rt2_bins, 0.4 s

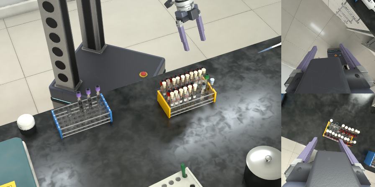R 624 -466 222, 35 -19 -92, -46 -89 0, 75. L 793 170 202, 0 0 -100, 0 -100 0, 80. Camera 929 -1725 1284, -27 64 -72, 93 36 -2

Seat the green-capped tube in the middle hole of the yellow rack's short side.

0 127 129 128 127 126 128 1 128 128 128 128 128 128 0
